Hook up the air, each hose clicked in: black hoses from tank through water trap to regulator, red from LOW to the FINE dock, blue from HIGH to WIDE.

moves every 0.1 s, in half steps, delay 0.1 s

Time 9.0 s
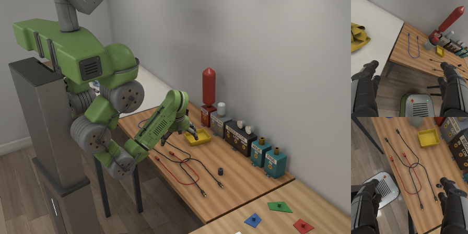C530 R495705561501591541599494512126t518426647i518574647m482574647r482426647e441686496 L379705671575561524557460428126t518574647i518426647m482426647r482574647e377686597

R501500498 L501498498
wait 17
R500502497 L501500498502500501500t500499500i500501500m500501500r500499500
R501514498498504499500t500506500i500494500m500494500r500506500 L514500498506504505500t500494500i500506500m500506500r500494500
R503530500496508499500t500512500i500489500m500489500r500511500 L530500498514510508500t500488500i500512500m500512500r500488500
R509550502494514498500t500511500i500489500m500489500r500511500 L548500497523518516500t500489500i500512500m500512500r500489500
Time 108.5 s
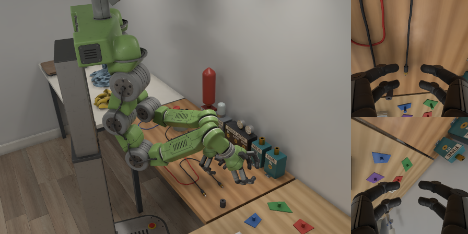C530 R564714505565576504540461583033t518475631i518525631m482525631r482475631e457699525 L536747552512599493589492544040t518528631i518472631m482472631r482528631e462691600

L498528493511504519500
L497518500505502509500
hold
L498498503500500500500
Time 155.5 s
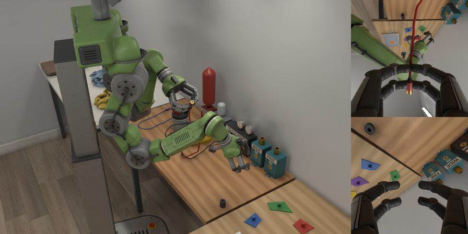C530 R560714524555582514519471594033t519475631i518525631m482524631r482475630e457697525 L509657539557559442579482559000t519508630i518494629m482489630r482512630e449690600

L499432489470486509500
L498434496480492502500
L496440499488496499500
L496444499492498497500
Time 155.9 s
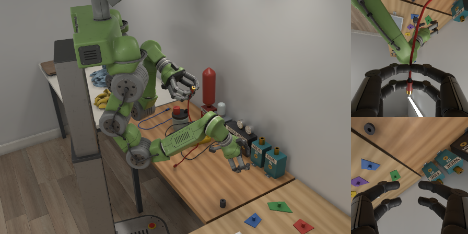C530 R560715524555582514519471594033t519475631i518525631m482524631r482475630e457697525 L509643536560550437573499569000t519508630i518494629m482489630r482512630e455685594

L497448500494500495500
L498448503495500493500
L498450503495500493500
L496450502494500495500
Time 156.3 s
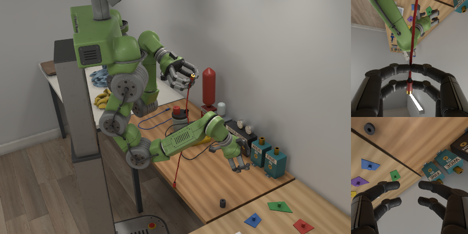C530 R560715524555582514519471594033t519475631i518525631m482524631r482475630e457697525 L509631536562545436572500569000t519508630i518494629m482489630r482512630e459679590

L496448502494500495500
L496450502495500493500
L496454502497500495500
L496462502495500496500
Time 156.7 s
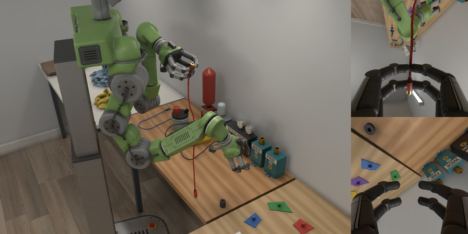C530 R560715524555582514519471594033t519475631i518525631m482524631r482475630e457697525 L509621536563540434572500569000t519508630i518494629m482489630r482512630e461672586

L496476502
hold
hold
hold
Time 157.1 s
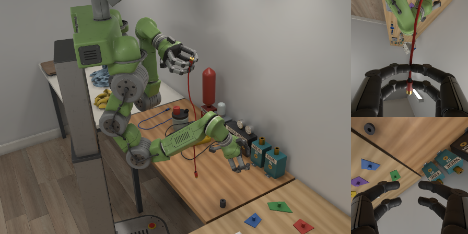C530 R560715524555582514519471594033t519475631i518525631m482524631r482475630e457697525 L509617536564539433572500569000t519508630i518494629m482489630r482512630e463669585

hold
hold
L495500503
hold
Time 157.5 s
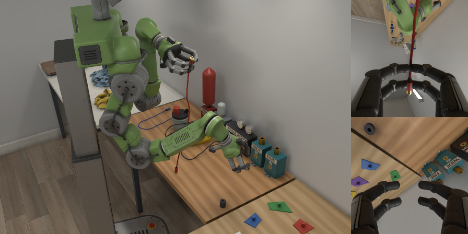C530 R560715524555582514519471594033t519475631i518525631m482524631r482475630e457697525 L509617536564539433572500569000t519508630i518494629m482489630r482512630e463669585

L495498503
hold
hold
hold
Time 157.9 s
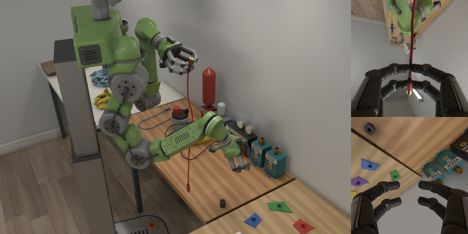C530 R560715524555582514519471594033t519475631i518525631m482524631r482475630e457697525 L509617537564539433572500569000t519508630i518494629m482489630r482512630e463669585

hold
hold
hold
hold
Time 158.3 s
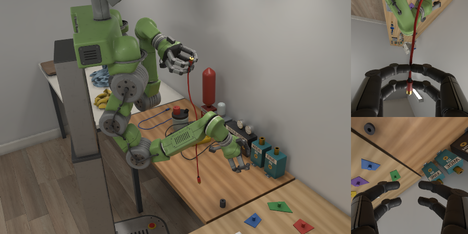C530 R560715524555582514519471594033t519475631i518525631m482524631r482475630e457697525 L509617536564539433572500569000t519508630i518494629m482489630r482512630e463669585

hold
hold
hold
hold
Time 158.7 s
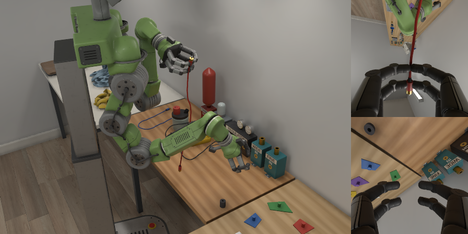C530 R560715524555582514519471594033t519475631i518525631m482524631r482475630e457697525 L509617536564539433572500569000t519508630i518494629m482489630r482512630e463669585

hold
hold
hold
hold
